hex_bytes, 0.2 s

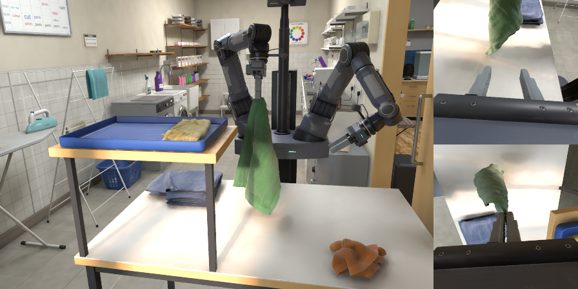R 147 169 1271, -4 99 -17, -22 -17 -96, 3. L 420 365 1232, -80 57 18, 22 0 98, 48. Base. Camera 1415, -1 27 96, 100 3 0

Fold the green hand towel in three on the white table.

800800800800800800F65800800800800800800906800800800
